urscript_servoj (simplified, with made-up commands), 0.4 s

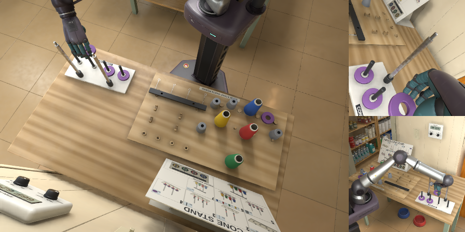R joints 23 58 -33 62 64 86 -122, 570 -270 157, 1 2 -100, 51 86 2, 51, tips 15 13 124, 21 79 125, 3 79 125, -12 72 122, -28 74 109. Torso joints 754. Base. Camera 764 361 871, -27 -20 -94, -65 76 2
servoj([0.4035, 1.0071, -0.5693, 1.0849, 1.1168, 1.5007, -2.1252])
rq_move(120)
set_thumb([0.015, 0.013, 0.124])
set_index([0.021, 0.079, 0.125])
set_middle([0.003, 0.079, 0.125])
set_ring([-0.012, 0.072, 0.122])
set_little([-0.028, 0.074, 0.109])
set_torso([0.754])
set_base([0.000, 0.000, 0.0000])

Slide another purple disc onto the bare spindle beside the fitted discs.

servoj([0.4579, 1.1095, -0.5443, 0.9690, 1.1327, 1.4924, -2.1226])
rq_move(158)
set_thumb([0.016, 0.028, 0.123])
set_index([0.021, 0.070, 0.125])
set_middle([0.004, 0.073, 0.124])
set_ring([-0.012, 0.073, 0.122])
set_base([0.000, 0.000, 0.0004])
